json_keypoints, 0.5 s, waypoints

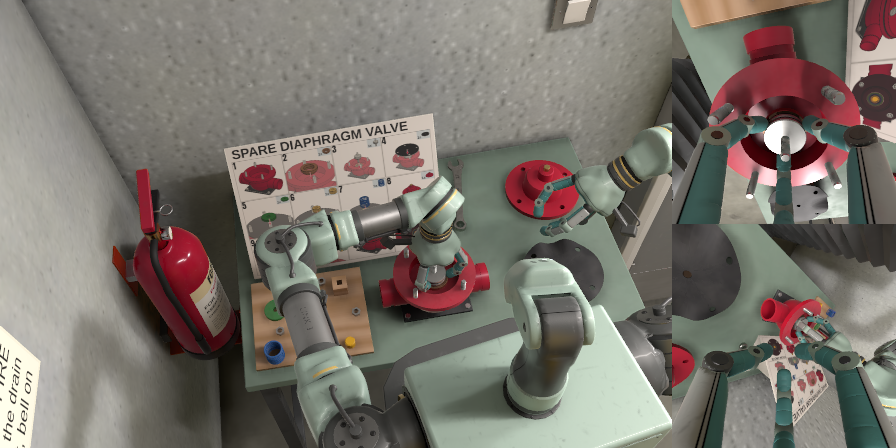R 399 -257 211, 11 71 -70, 11 69 72, 29, tips 0 -23 146, 20 11 146, -19 11 146. L 432 -44 98, 0 0 -100, 98 19 0, 46, tips 0 32 146, 26 -15 147, -27 -16 147. Camera -220 238 1307, 57 -9 -82, -29 -95 -10
{"right": {"points": [385.2, -341.9, 294.4, 396.1, -273.8, 193.1, 401.5, -239.9, 228.5], "thumb": [0.0, -23.1, 146.5], "index": [19.6, 11.1, 146.3], "middle": [-19.4, 11.2, 146.2]}, "left": {"points": [431.5, -44.6, 217.7, 464.0, -38.1, 97.8, 399.3, -50.4, 97.7], "thumb": [0.0, 32.3, 146.4], "index": [25.7, -14.8, 147.3], "middle": [-26.6, -15.6, 147.0]}}

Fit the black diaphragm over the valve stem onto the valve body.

{"right": {"points": [358.4, -445.3, 231.5, 372.7, -367.4, 138.1, 378.4, -337.5, 177.0], "thumb": [0.0, -22.7, 146.3], "index": [20.0, 11.2, 146.4], "middle": [-19.7, 11.3, 146.3]}, "left": {"points": [431.8, -42.8, 275.6, 465.5, -35.9, 155.6, 398.2, -48.8, 155.5], "thumb": [0.0, 32.7, 146.3], "index": [28.9, -16.3, 146.9], "middle": [-28.0, -16.2, 146.7]}}
